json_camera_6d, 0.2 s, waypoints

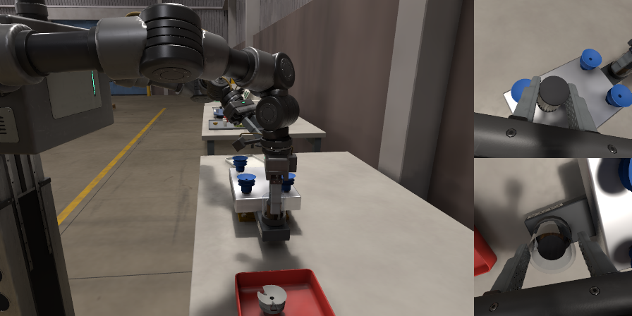R 86 101 735, 0 96 29, 5 -29 96, 63. L 74 -74 948, 63 74 -24, -58 24 -78, 33. Camera 421, -1 -96 -29
{"right": {"position": [0.086, 0.101, 0.735], "rotation": [-0.999, -0.012, 0.046, 0.048, -0.291, 0.956], "gripper": 0.063}, "left": {"position": [0.074, -0.074, 0.948], "rotation": [0.514, -0.631, -0.582, -0.580, 0.244, -0.777], "gripper": 0.033}}

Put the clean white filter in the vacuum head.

{"right": {"position": [0.086, 0.101, 0.734], "rotation": [-0.993, -0.032, 0.116, 0.120, -0.291, 0.949], "gripper": 0.063}, "left": {"position": [0.073, -0.074, 0.947], "rotation": [0.514, -0.630, -0.582, -0.581, 0.244, -0.777], "gripper": 0.023}}
